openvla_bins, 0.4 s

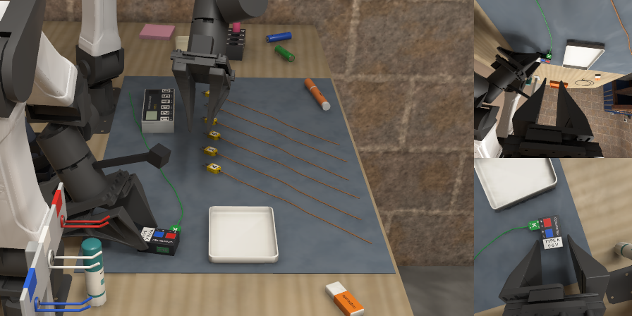R -132 108 1031, 40 83 39, -14 48 -87, 51. L -57 -50 1081, -14 98 -16, 99 12 -10, 25. Camera 656, 3 -86 -52

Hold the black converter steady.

139 91 109 131 128 128 175 128 128 128 128 128 128 84
